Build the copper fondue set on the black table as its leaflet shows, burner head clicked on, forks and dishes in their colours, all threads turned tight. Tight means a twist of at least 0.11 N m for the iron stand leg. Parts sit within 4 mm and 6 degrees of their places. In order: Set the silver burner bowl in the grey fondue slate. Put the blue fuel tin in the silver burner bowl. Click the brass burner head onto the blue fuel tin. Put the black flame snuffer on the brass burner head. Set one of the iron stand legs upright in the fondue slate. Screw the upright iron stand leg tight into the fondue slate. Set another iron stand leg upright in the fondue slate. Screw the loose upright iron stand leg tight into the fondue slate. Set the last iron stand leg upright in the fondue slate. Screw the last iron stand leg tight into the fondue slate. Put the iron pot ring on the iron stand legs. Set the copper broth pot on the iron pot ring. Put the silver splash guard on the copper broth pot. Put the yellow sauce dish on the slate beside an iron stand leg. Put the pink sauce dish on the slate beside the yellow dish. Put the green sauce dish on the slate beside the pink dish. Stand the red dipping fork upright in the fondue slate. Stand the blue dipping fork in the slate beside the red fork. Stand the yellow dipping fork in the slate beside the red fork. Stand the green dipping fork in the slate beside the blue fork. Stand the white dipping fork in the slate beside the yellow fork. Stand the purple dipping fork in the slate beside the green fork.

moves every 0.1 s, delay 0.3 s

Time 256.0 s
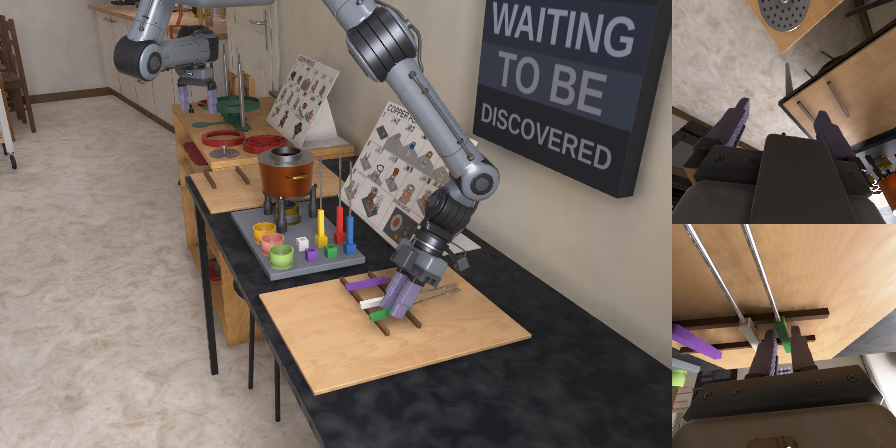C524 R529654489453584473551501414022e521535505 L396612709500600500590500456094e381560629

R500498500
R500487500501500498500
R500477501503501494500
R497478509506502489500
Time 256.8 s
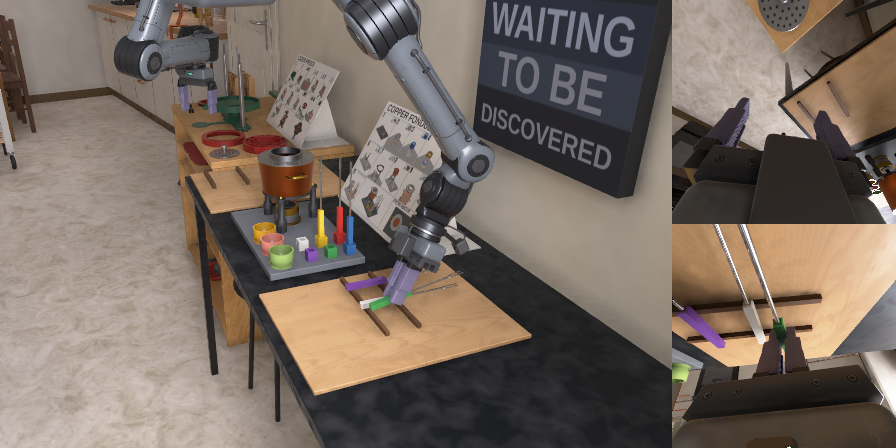C524 R528645492464591478549499413010e519515492 L397613709500600500590500456094e381560629

R479490542515504477500
R479489544516504475500
R480488544516505474500
R480487543516505474500
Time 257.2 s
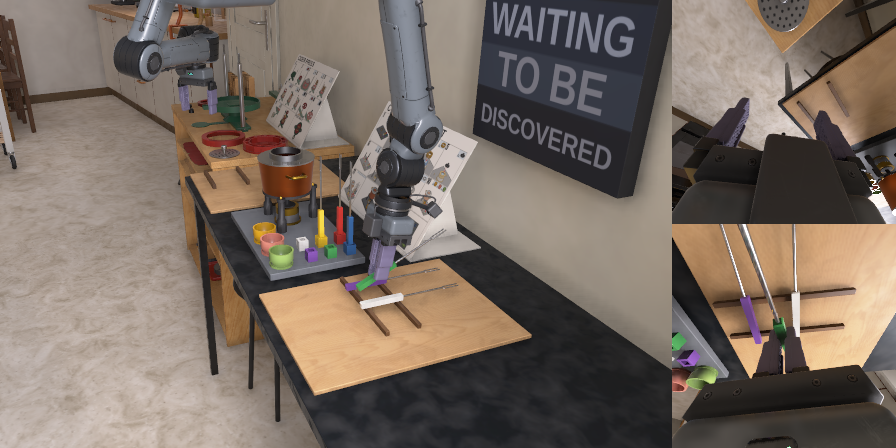C524 R521641508493600497545501411010e525497490 L397612709500600500590500456094e381560629

R480486542516505473500
R479485543516505472500e436548487
R479486542515505472500
R481489540514504473500
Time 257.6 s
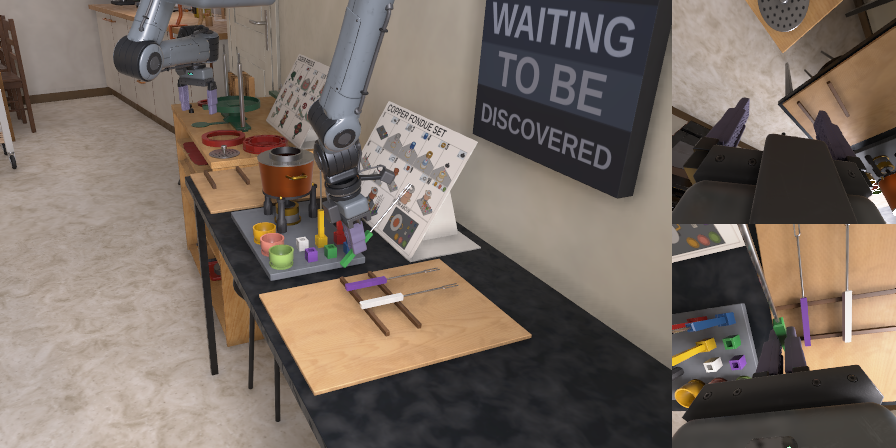C524 R512635528530593520540507409010e511506485 L396612709500600500590500456094e381560629

R484498531511503479500
R491512516506502489500
R498517505
hold
